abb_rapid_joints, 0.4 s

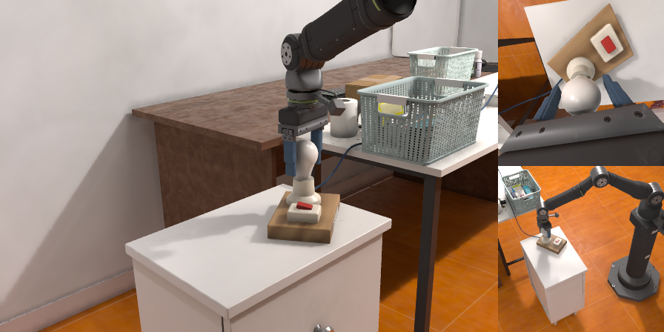R joints -74 66 47 0 67 155, 224 700 114, -1 1 -100, -99 -15 1, 80. Camera -519 27 450, 63 71 -32, 74 -67 -4
MoveAbsJ [-73.6,65.8,47.0,0.5,67.0,154.9], vmax, fine, tool0;
g_MoveTo 80.2;

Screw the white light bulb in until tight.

MoveAbsJ [-73.7,64.4,47.3,0.4,67.9,155.0], vmax, fine, tool0;
